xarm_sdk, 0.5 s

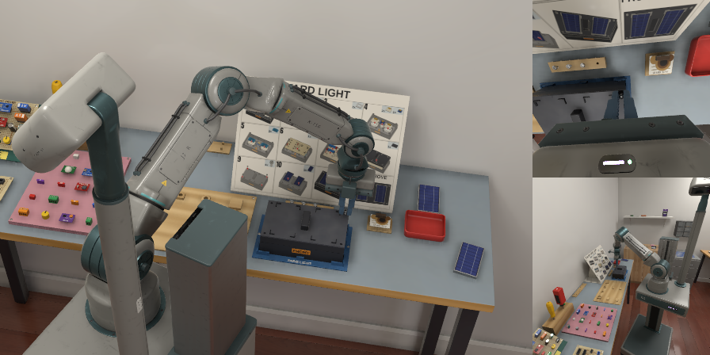R -215 -520 74, 1 1 -100, -95 -31 -1, 8. Base. Camera -643 791 1453, 32 -65 -69, -88 -47 3
arm.set_servo_cartesian([-215.1, -520.3, 74.0, -179.5, 0.4, -71.7])
arm.set_gripper_position(62)
base.move(0.0, 0.0, 0.0)

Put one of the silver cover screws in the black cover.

arm.set_servo_cartesian([-215.0, -520.4, 72.9, -179.9, 0.3, -72.2])
arm.set_gripper_position(178)
